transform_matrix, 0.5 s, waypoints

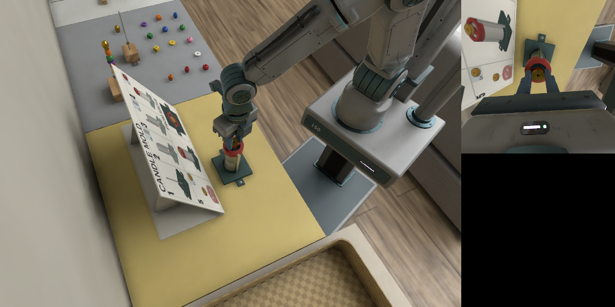R 462 -163 147, 0 0 -100, -100 4 0, 27. Camera 824 161 873, -38 -35 -85, -72 69 4
matrix: -0.042 -0.999 -0.004 0.462 -0.999 0.042 0.000 -0.163 0.000 0.004 -1.000 0.147; gripper: 0.027

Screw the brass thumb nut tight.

matrix: -0.507 -0.862 0.001 0.464 -0.862 0.507 -0.006 -0.163 0.005 -0.004 -1.000 0.147; gripper: 0.015
